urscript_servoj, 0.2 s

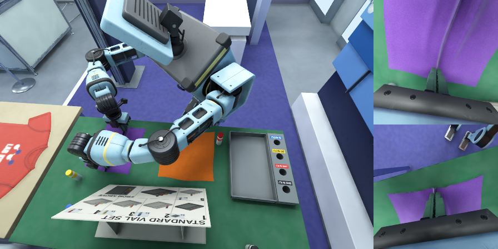R joints 119 23 -90 102 87 -89 37, 478 -57 14, 0 0 -100, -68 74 0, 2. L joints 122 11 -94 59 -88 86 -89, 635 74 14, 1 0 -100, -67 74 0, 2. Torso joints 331. Base. Camera 488 545 760, -31 -46 -83, -78 62 -4
servoj([2.0841, 0.3996, -1.5753, 1.7886, 1.5248, -1.5558, 0.6443]) # right
rq_move(250) # right
servoj([2.1336, 0.1856, -1.6486, 1.0355, -1.5367, 1.5004, -1.5592]) # left
rq_move(251) # left
set_torso([0.331])
set_base([0.000, 0.000, 0.0000])

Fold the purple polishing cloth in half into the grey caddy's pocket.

servoj([2.1100, 0.4002, -1.5491, 1.7941, 1.5567, -1.5864, 0.6482]) # right
rq_move(245) # right
servoj([2.1644, 0.1920, -1.6337, 1.0478, -1.5227, 1.5299, -1.5537]) # left
rq_move(255) # left
set_base([0.000, 0.000, 0.0001])
